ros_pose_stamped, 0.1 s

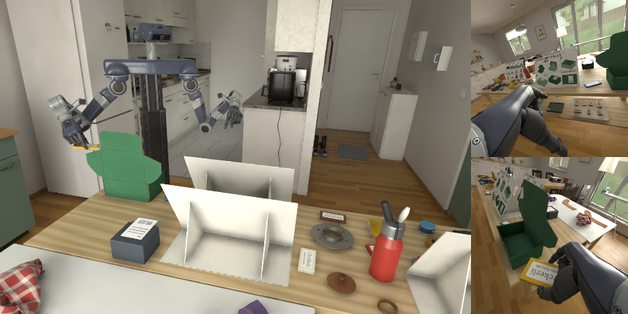R 425 -393 201, 0 42 -91, 100 -1 0, 33, tips 16 14 124, 14 78 125, 6 45 62, -10 43 56, -22 41 51. L 406 346 226, 28 -43 -86, -95 3 -32, 72, tips 15 12 123, 15 -106 124, 6 -44 75, -10 -40 66, -21 -39 60. Base. Camera 1940 -278 687, -85 37 -36, 39 92 3
right_pose: {position: {x: 0.4253, y: -0.3929, z: 0.2015}, orientation: {x: -0.694, y: -0.687, z: -0.154, w: 0.153}}
right_gripper: {position: 0.0328}
right_thumb: {thumb_x: 0.0158, thumb_y: 0.0135, thumb_z: 0.1245}
right_index: {index_x: 0.0144, index_y: 0.0779, index_z: 0.1251}
right_middle: {middle_x: 0.0061, middle_y: 0.0447, middle_z: 0.0625}
right_ring: {ring_x: -0.0099, ring_y: 0.0429, ring_z: 0.0559}
right_little: {little_x: -0.0218, little_y: 0.0414, little_z: 0.0507}
left_pose: {position: {x: 0.4065, y: 0.3456, z: 0.2263}, orientation: {x: 0.645, y: -0.718, z: 0.260, w: 0.040}}
left_gripper: {position: 0.0720}
left_thumb: {thumb_x: 0.0151, thumb_y: 0.0123, thumb_z: 0.1230}
left_index: {index_x: 0.0154, index_y: -0.1055, index_z: 0.1238}
left_middle: {middle_x: 0.0060, middle_y: -0.0438, middle_z: 0.0747}
left_ring: {ring_x: -0.0098, ring_y: -0.0398, ring_z: 0.0661}
left_little: {little_x: -0.0215, little_y: -0.0390, little_z: 0.0599}
base: {forward: 0.0000, left: 0.0000, turn_left: 0.000}

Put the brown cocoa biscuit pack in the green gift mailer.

right_pose: {position: {x: 0.4259, y: -0.3928, z: 0.2014}, orientation: {x: -0.694, y: -0.687, z: -0.153, w: 0.153}}
right_gripper: {position: 0.0174}
right_thumb: {thumb_x: 0.0170, thumb_y: 0.0315, thumb_z: 0.1222}
right_index: {index_x: 0.0165, index_y: 0.0600, index_z: 0.1222}
right_middle: {middle_x: 0.0061, middle_y: 0.0447, middle_z: 0.0624}
right_ring: {ring_x: -0.0100, ring_y: 0.0432, ring_z: 0.0558}
right_little: {little_x: -0.0214, little_y: 0.0414, little_z: 0.0507}
left_pose: {position: {x: 0.4071, y: 0.3457, z: 0.2261}, orientation: {x: 0.645, y: -0.718, z: 0.259, w: 0.040}}
left_gripper: {position: 0.0717}
left_thumb: {thumb_x: 0.0150, thumb_y: 0.0119, thumb_z: 0.1231}
left_index: {index_x: 0.0156, index_y: -0.1056, index_z: 0.1242}
left_middle: {middle_x: 0.0060, middle_y: -0.0440, middle_z: 0.0747}
left_ring: {ring_x: -0.0098, ring_y: -0.0399, ring_z: 0.0659}
left_little: {little_x: -0.0213, little_y: -0.0390, little_z: 0.0598}
base: {forward: 0.0325, left: 0.0528, turn_left: -0.075}
